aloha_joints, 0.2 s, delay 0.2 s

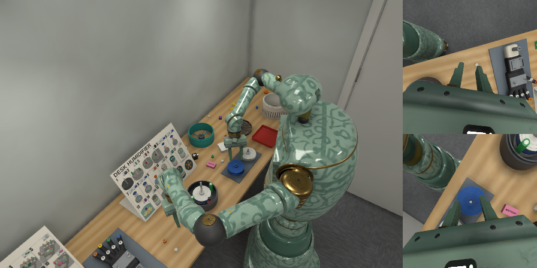R joints 86 51 -110 124 -111 62 -64, 319 -138 114, -16 36 -92, 90 43 2, 45. L joints 104 51 -111 100 133 -117 39, 434 334 214, -23 25 -94, 74 67 1, 28. Torso joints 376. Base. Camera 132 837 1251, 26 -67 -69, -95 -30 -6
[1.823, 0.888, -1.934, 1.740, 2.314, -2.048, 0.684, 0.26, 1.493, 0.898, -1.920, 2.159, -1.944, 1.091, -1.115, 0.41, 0.376, 0.000, 0.000, 0.000]

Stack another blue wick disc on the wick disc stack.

[1.823, 0.887, -1.934, 1.740, 2.313, -2.048, 0.685, 0.26, 1.482, 0.893, -1.925, 2.149, -1.952, 1.084, -1.114, 0.41, 0.376, 0.000, 0.000, 0.000]
